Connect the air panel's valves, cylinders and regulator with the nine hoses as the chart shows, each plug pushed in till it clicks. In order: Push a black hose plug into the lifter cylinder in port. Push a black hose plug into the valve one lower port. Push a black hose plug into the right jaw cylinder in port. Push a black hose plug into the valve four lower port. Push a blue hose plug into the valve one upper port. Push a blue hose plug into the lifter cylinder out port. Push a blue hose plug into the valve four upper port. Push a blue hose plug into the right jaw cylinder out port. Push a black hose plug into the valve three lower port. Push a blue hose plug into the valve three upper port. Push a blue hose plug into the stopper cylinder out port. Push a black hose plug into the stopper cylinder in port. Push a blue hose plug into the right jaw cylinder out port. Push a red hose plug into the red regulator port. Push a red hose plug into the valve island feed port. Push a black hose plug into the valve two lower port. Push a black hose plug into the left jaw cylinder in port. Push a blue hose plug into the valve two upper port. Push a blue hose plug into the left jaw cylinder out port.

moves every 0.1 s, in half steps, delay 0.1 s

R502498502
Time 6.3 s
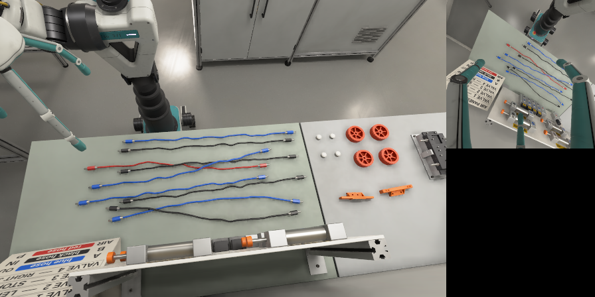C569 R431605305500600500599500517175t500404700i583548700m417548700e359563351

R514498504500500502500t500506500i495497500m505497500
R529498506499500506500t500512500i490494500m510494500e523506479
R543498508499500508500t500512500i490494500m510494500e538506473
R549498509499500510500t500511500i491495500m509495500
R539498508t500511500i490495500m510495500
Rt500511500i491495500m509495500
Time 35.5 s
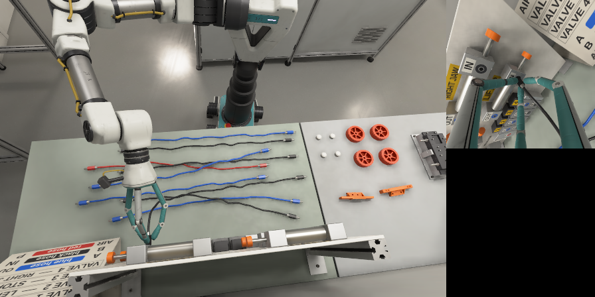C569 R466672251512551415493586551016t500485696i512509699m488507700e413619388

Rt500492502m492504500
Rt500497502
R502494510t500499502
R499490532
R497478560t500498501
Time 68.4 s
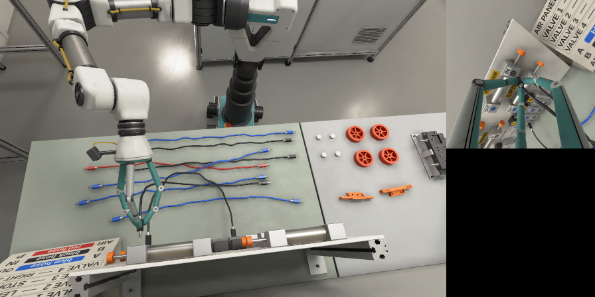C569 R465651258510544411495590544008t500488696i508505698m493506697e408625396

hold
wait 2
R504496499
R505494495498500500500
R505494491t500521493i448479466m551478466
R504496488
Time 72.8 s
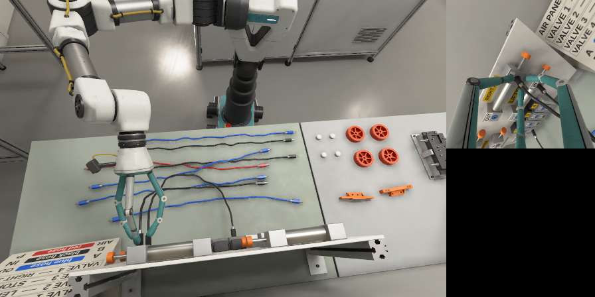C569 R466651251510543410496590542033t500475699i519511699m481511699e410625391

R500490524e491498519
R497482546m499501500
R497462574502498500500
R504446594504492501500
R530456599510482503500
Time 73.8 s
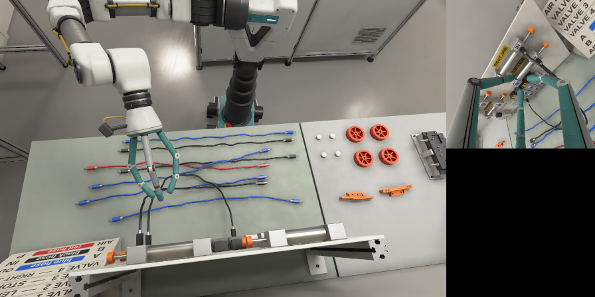C569 R480648278527554421479584550034t500476699i520512699m480512699e405625402

R596538563523456509500
R594540560523456511500
R594542559523456511500
R593540556523456511500
R591542552522458513500
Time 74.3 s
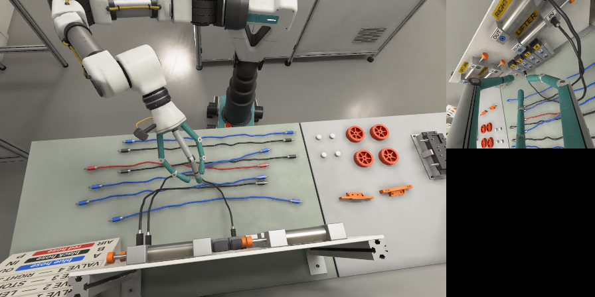C569 R500657291543568441457573553034t500476699i520512699m480512699e408624396

R590544550522458515500
R587548543522458517500e535486441
R585550539521460521500
R584554533519460523500
R587556527517460525500
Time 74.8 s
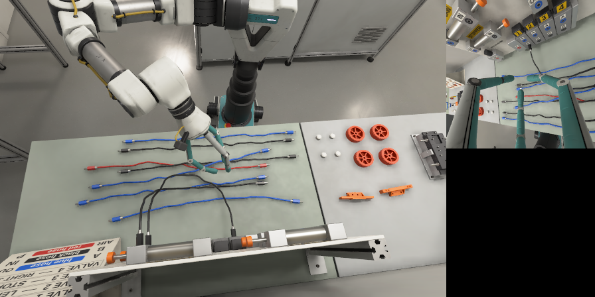C569 R517668300547581465434559547034t500476699i520512699m480512699e416621383

R588560519515460524500
R587560511512460526500
R584562506510460526500
R583560502508458526500
R579560498506458525500e592498423
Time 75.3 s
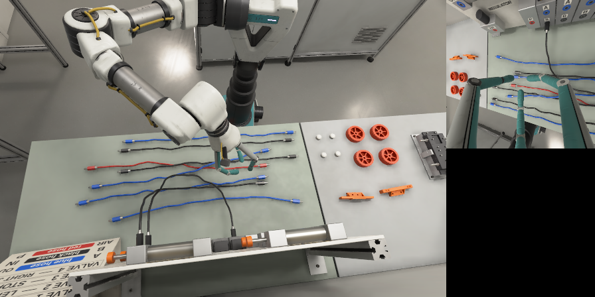C569 R533681304539591485414541530034t500476699i520512699m480512699e432619365

R578558495504458527500
R578560495504460527500
R578566495502460527500
R576580495502462525500
R569590496503464523500
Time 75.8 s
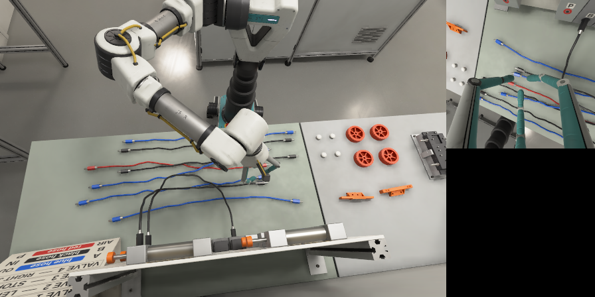C569 R547695303524597498403524505034t500476699i520512699m480512699e453619351

R551584497
R532570501501486508500
R514544502
hold
hold
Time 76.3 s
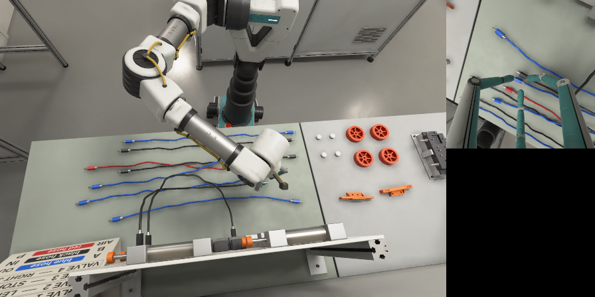C569 R553708303517598501402517494034t500476699i520512699m480512699e463625345

hold
hold
R508508499499502490500t500501500i499499500m502499500
R516520498501506480500t500503500i497498500m504498500
R527536496500508470500m503498500e463550505
R533546495501510464500t500503500
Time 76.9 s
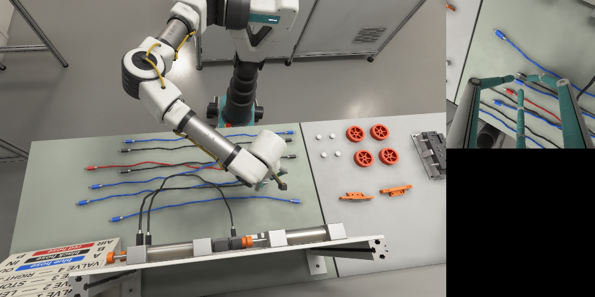C569 R555710303523597501403523496029t500479699i518510699m483511699e460629345

R533556497499508464500t500508498i490494497m511493497
R527560498500508470500t500500501i499500501m500499501
R516554498499506480500t500505499i493496498m507496498
R510542499t500497502i505503502m495503502
R507524497t500498501i504502501
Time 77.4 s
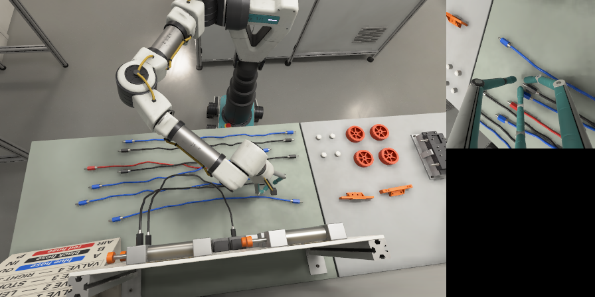C569 R561720302542591500409542501018t500483699i513507698m488507699e455639346

R505512493
R504504484
R505500481m499501500
R503500480
R502496484
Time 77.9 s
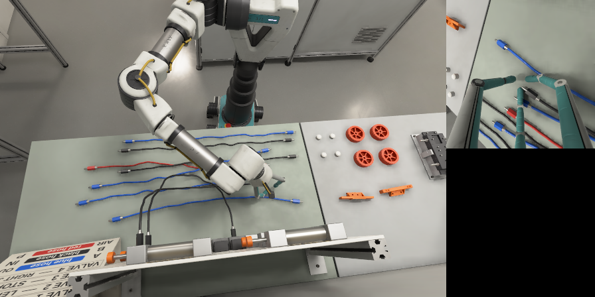C569 R562723299544590499410544501025t500481700i516509699m484509700e456643346

R503486492
R500470500500500502500
R493450507501498510500
R480436511499498520500
R470432514499500532500
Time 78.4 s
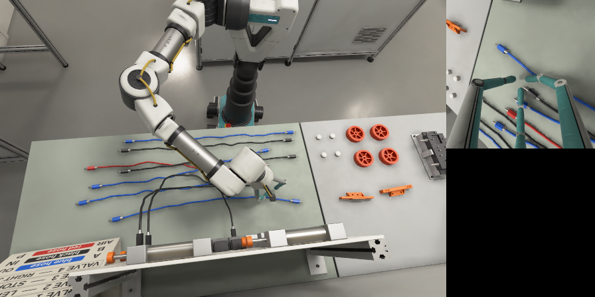C569 R561719298541591499409541501025t500481700i516509699m484509700e457638346

R461438514500500538500
R462450511501500536500
R471464508502500531500
R481478505
hold
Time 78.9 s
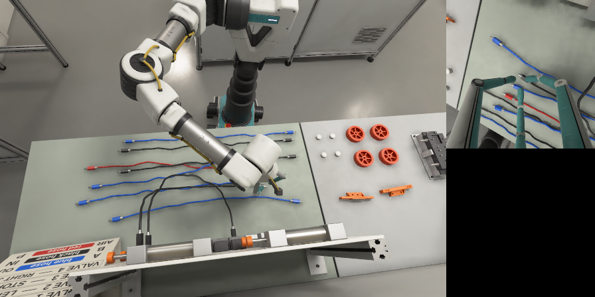C569 R553709299520598500402520501025t500481700i516509699m484509700e462626345

hold
R502496502500500502500
hold
hold
R497514504500502502500
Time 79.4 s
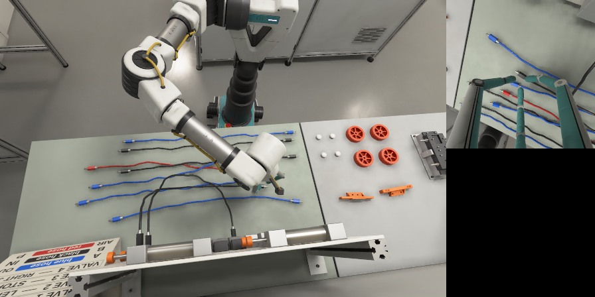C569 R552708300518598500402518501025t500481700i516509699m484509700e463625345

R493530503500504502500e496510499
R489548504e490518501
R489556504500504500500e490524499
R493554505
R497548504
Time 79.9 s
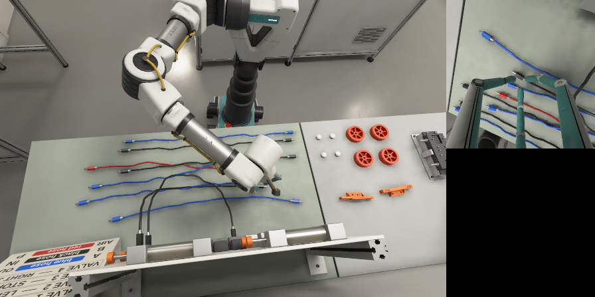C569 R550716300517599499401517503025t500481700i516509699m484509700e462628345

R500534502
R502526502
R502518502
R504512503
R504510503
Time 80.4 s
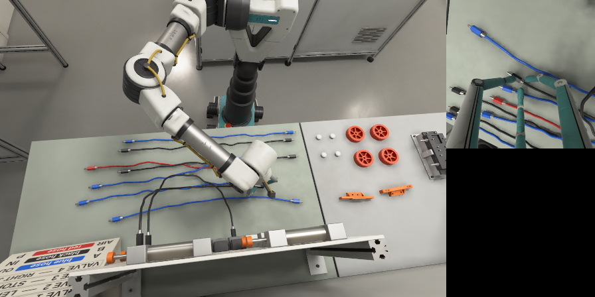C569 R550722300517598499402517504025t500482699i516509699m484509700e462631345

R506512501
R508512501
R510512501
R510512501500502498500t500497501
R508514501501502494500t500495502
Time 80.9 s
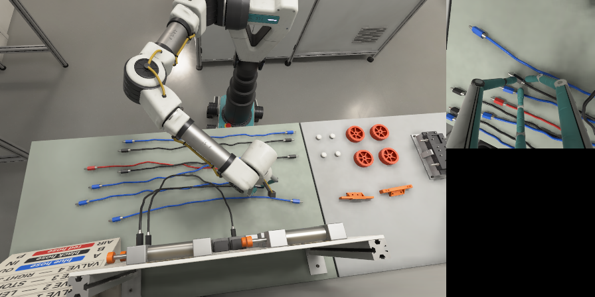C569 R550722300518598499402518504023t500485698i516509699m484509700e462631344

R504514503500500488500
R502516502500500484500t500492503
R502514502500500488500t500491504
R502514502t500491504
Rt500492504
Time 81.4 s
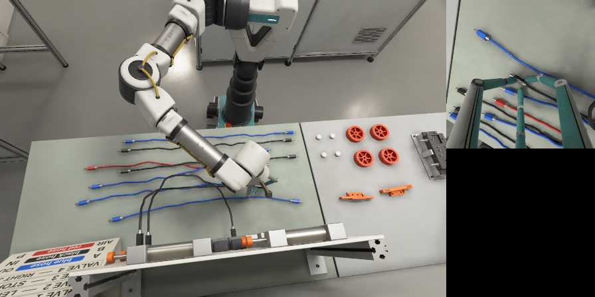C569 R551723300527596499404527504025t500482699i516509699m484509700e457635346

hold
Rt500499501
Rt500499500
R502510502500500500500t500502499i499499500m502499500
R501510504499500492500t500504499i496498500m505497500
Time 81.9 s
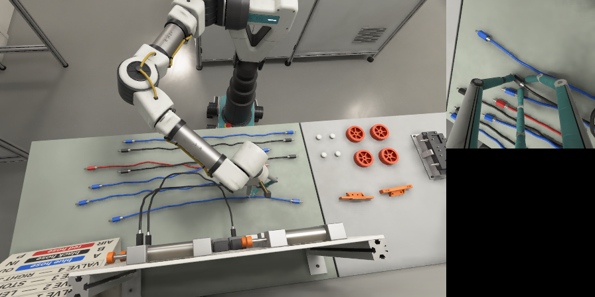C569 R552723300528596499404528504027t500477701i516509699m484509700e457635346

R501512504499500482500t500502499
R502514502500500472500i496498500m505497500
R500516502499498467500i496498500m505497500
R500516502499500464500t500499501i496498500m505497500
R499518504499500464500t500503499i495498498m505498498
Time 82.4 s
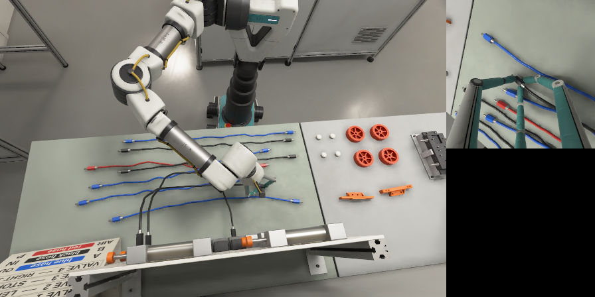C569 R553724300542591498410542504016t500480699i511506699m491505700e447643350

R499518504499500465500t500509497i491497497m509497496
R497518504498500469500t500511497i491498497m510498496
R497514504499500480500i490498497m511497496
R498512502500500488500t500511497i488497497m512496496
Rt500512496i487497496m513496496
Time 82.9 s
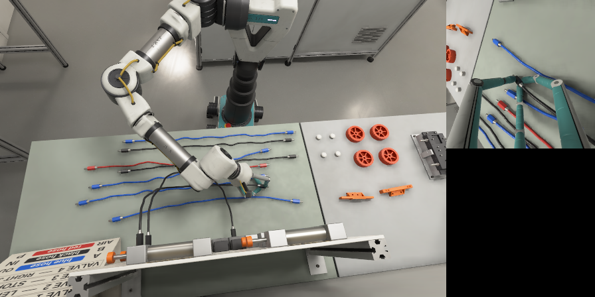C569 R553725300560580497420560503013t500481699i510503697m492502698e439654355

Rt500513496i486497496m515496495
R502504502t500514495i484496495m516495494
R502498502t500515495i483495495m518494494
R501488504t500516495i482495494m519493493
R501478504i480493493m521492492
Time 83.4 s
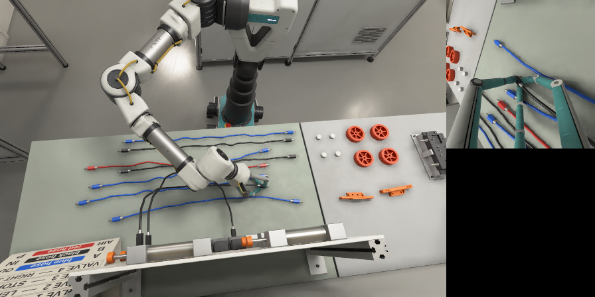C569 R553724300562579497421562503011t500484697i510503698m492503698e438654356

R501460504i478491491m522489490e496476501
R502442502t500513495i476488489m524487488
R502434502t500514495i475487488m525486487
R502434502t500516495i474487488m527486487
R504450503i472486487m528485486
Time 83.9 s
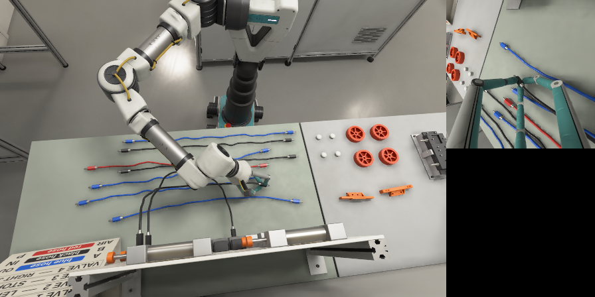C569 R553716300561579497421561503010t500486697i509505698m492504699e438648356

Rt500517494i471486486m529485485
Rt500518493i470485485m531484484
Rt500519493i469485484m532484483
Rt500520492i467484483m534483482
Rt500521492i466483482m535483481
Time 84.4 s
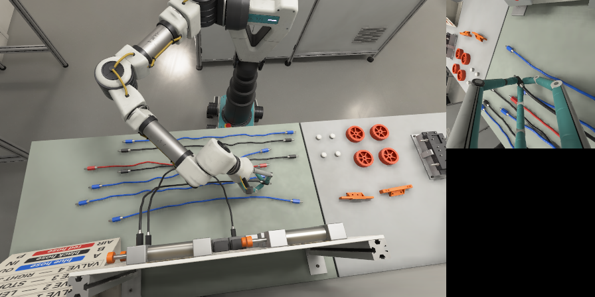C569 R553711300561579497421561503009t500486697i509505698m492504699e438647356

Rt500522492i465482481m536482480
Ri464482480m537481479
Rt500523491i462481479m539480478
Rt500524490i461481477m540480476
Rt500525490i460480477m541479475
Ri459479475m542479474
Rt500526489i458479475m543478473
Rt500527489i457478474m545478472
Rt500528488i455478472m546477470
